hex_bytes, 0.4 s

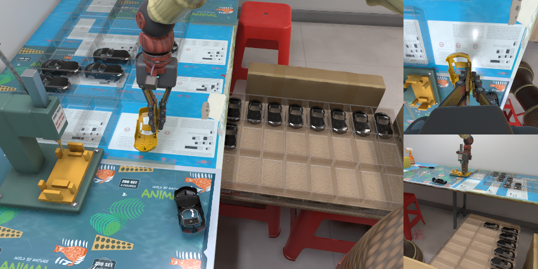R -119 652 664, -8 99 -14, 100 7 -3, 2. Camera 1513, 0 72 69, 100 1 0

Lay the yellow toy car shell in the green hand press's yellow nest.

638606792A3375C9E6FFF
